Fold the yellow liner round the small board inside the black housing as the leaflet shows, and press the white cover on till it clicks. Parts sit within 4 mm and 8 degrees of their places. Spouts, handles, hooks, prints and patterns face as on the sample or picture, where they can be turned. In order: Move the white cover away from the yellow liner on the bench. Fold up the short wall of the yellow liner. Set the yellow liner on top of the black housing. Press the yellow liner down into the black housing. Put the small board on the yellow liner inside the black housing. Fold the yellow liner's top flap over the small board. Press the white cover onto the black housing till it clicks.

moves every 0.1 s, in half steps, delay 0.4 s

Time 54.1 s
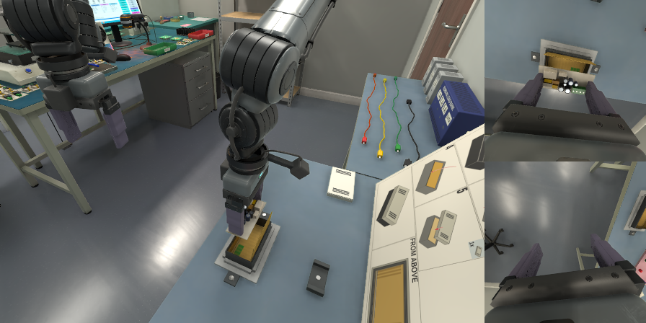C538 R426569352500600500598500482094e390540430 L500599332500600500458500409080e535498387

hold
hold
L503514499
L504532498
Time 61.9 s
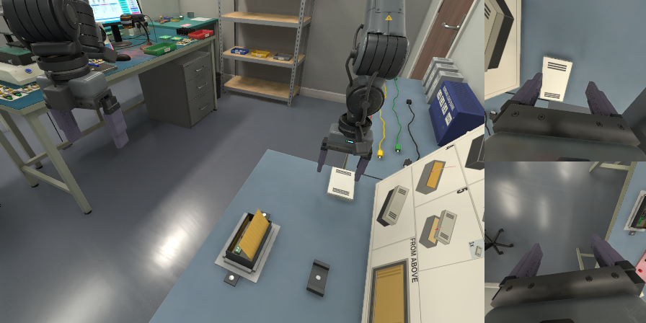C538 R426569352500600500598500482094e390539430 L564610375500600500407500537084e572485424

hold
hold
hold
hold
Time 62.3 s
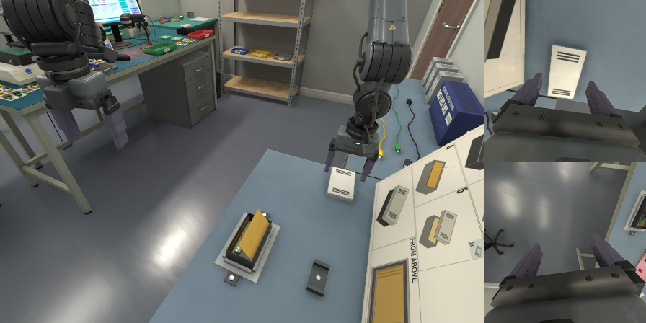C538 R426569352500600500598500482094e390539430 L570613380500600501408500538084e573485426

hold
L501512498
L501524498498500499500
L500534500
L502536501
L503532499
L501524498
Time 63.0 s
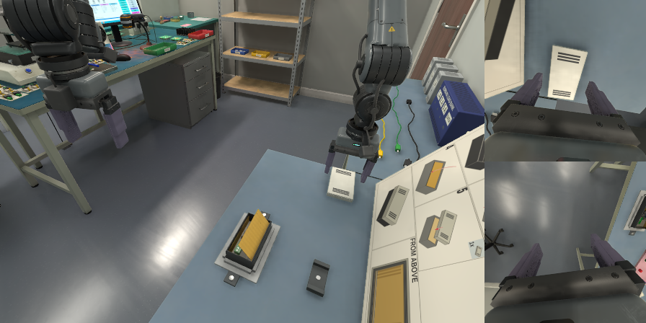C538 R426569352500600500598500482094e390539430 L570615379500600500408500538084e573486425

L500512500
hold
L500500500
hold
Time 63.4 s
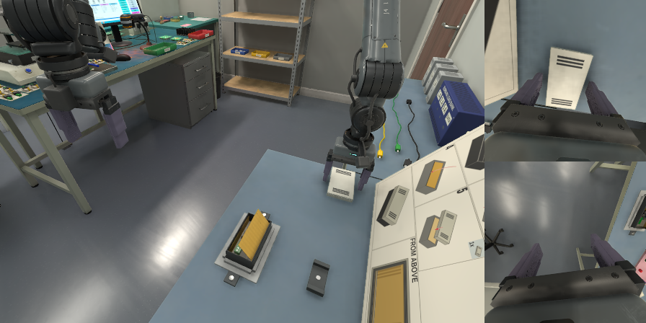C538 R426569352500600500598500482094e390539430 L570622379500600500408500538084e571490422

L500500500500500500460
L500500500500500500460
L500500500500498500460
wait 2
L500500500500500500460
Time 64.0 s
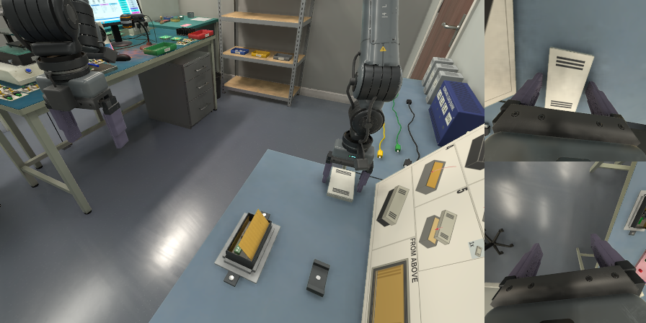C538 R426569352500600500598500482094e390539430 L570623379500600500408500538084e570491422

L500500500500500500490
L500500500500500500490
L500500500500500500490
hold
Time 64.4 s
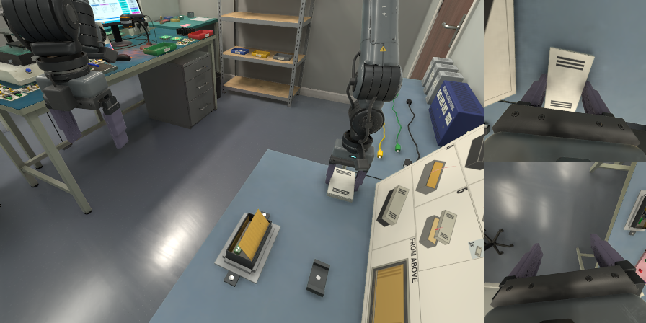C538 R426569352500600500598500482094e390539430 L570623379500600500407500538065e570491422

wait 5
L500482500
L495462497
L480440483
L459428468
L439432454
L426446444502502501500e488492469
L416470438e475504448
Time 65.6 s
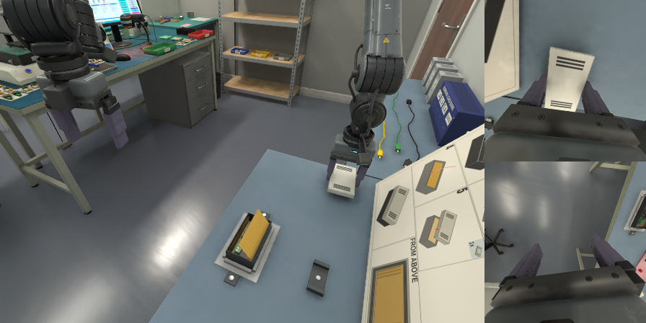C538 R426569352500600500598500482094e390539430 L569618379501600500407501537065e571489423

L412488433500502500500
L409498433
L409500433500502500500
L409502433500504500500
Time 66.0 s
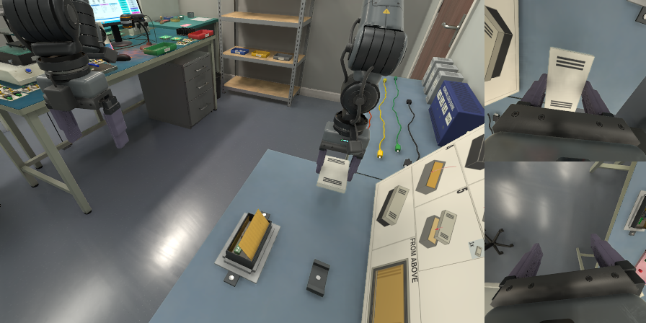C538 R426569352500600500598500482094e390539430 L555604368500600500408500538065e572485422

L409500433
L409500433500502500500
L410500432
L413500436498502499500
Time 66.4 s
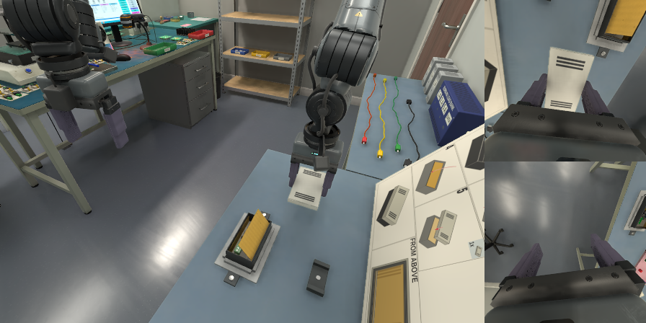C538 R426569352500600500598500482094e390540430 L535604354500600500408500540065e563489408

L417500440
L437500453500502500500
L462498470
L484498488
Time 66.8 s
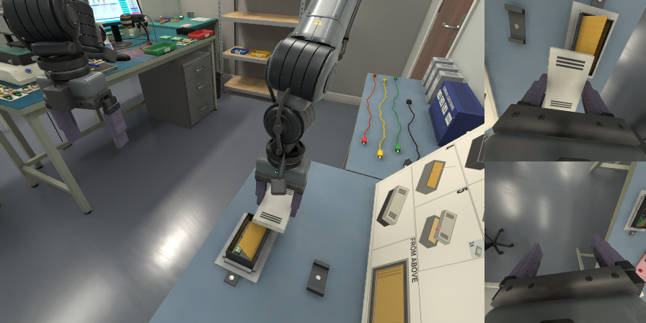C538 R426569352500600500598500482094e390540430 L515604339500600500409500541065e548494394

L495500497
hold
hold
hold
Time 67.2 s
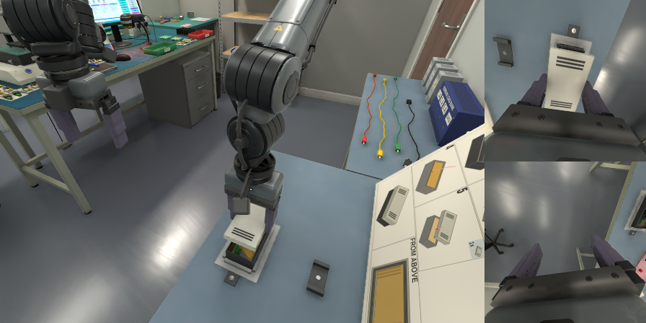C538 R426569352500600500598500482094e389540430 L503604330500600500409500542065e534496385

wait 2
L501514498
L501528498
L500534500
L503532499
L502530501
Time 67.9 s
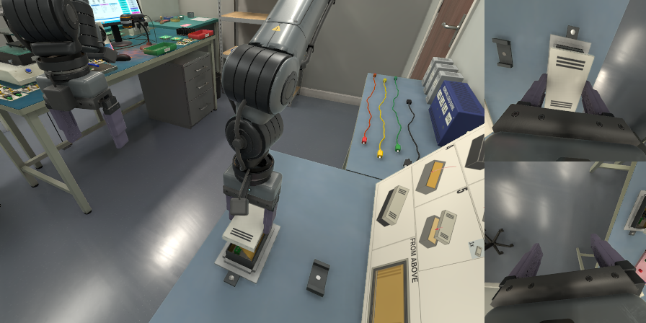C538 R426569352500600500598500482094e390540430 L503604330500600500409500542065e533496385

L502526501
L500522500
L500516500500502500500
L500514500
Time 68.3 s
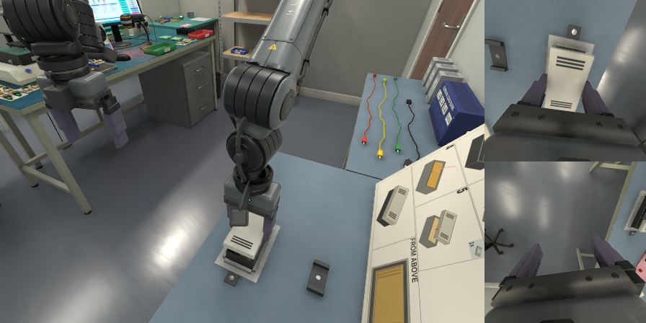C538 R426569352500600500598500482094e390540430 L503610330500600500409500542065e530500385

L500514500
L500512500
L500510500
L500512500
